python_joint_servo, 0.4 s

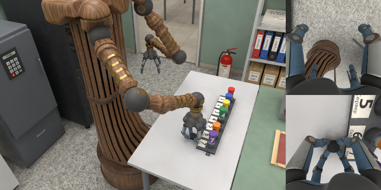R joints 40 75 -119 101 68 -65 114, 600 -156 818, 0 0 -100, 70 -71 -1, 38, tips 0 -29 178, 29 0 178, 0 29 178, -29 0 178. L joints 15 36 128 118 -27 -94 96, -49 550 751, 0 0 -100, 38 93 0, 195, tips 0 110 179, 110 0 179, 0 -110 179, -110 0 179. Torso joints 444. Base. Camera 880 -1167 1937, -41 68 -61, 88 47 -6
right.servo_j([0.699, 1.314, -2.081, 1.757, 1.193, -1.136, 1.998])
right.gripper.move(0.038)
right.move_thumb(0.000, -0.029, 0.178)
right.move_index(0.029, 0.000, 0.178)
right.move_middle(0.000, 0.029, 0.178)
right.move_ring(-0.029, 0.000, 0.178)
left.servo_j([0.264, 0.622, 2.242, 2.064, -0.473, -1.639, 1.681])
left.gripper.move(0.195)
left.move_thumb(0.000, 0.110, 0.179)
left.move_index(0.110, 0.000, 0.179)
left.move_middle(0.000, -0.110, 0.179)
left.move_ring(-0.110, 0.000, 0.179)
torso.move(0.444)
base.move(0.000, 0.000, 0.000)

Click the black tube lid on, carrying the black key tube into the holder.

right.servo_j([0.704, 1.323, -2.073, 1.772, 1.199, -1.145, 2.002])
right.gripper.move(0.023)
right.move_thumb(0.000, -0.018, 0.173)
right.move_index(0.011, 0.000, 0.170)
right.move_middle(0.000, 0.012, 0.170)
right.move_ring(-0.012, 0.000, 0.171)
